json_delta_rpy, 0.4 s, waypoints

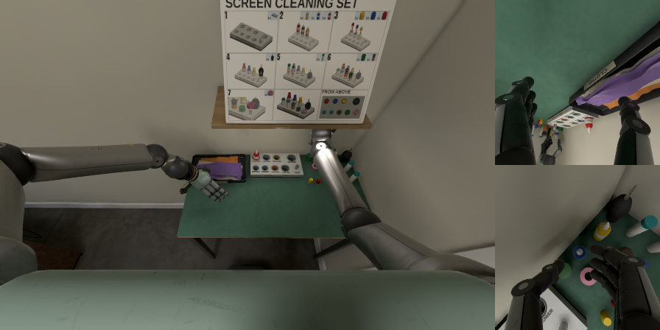R 706 -371 101, 36 -37 -86, -71 -71 0, 39, tips 0 -29 145, 23 28 147, 0 28 147, -23 27 146. L 518 150 93, 23 -39 -89, 85 52 -1, 126, tips 0 75 145, 23 -74 147, 0 -74 147, -23 -74 147. Base. Head 0 54. Camera 129 0 783, 58 0 -81, 0 -100 0

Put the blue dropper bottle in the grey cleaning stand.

{"right": {"position": {"x": 12.2, "y": -17.7, "z": -47.1}, "rotation": {"roll": -0.2, "pitch": 0.0, "yaw": -0.1}, "thumb": {"thumb_x": 0.0, "thumb_y": -0.1, "thumb_z": 0.0}, "index": {"index_x": 0.0, "index_y": -0.7, "index_z": -0.1}, "middle": {"middle_x": 0.0, "middle_y": 0.1, "middle_z": -0.1}, "ring": {"ring_x": 0.0, "ring_y": -0.5, "ring_z": -0.1}}, "left": {"position": {"x": -0.2, "y": 0.1, "z": 0.1}, "thumb": {"thumb_x": 0.0, "thumb_y": -0.3, "thumb_z": 0.3}, "index": {"index_x": 0.0, "index_y": -0.1, "index_z": 0.0}, "middle": {"middle_x": 0.0, "middle_y": 0.6, "middle_z": 0.3}, "ring": {"ring_x": 0.0, "ring_y": -0.2, "ring_z": 0.1}}, "base": {"forward": 0.0, "left": -0.1, "turn_left": 0.0}}
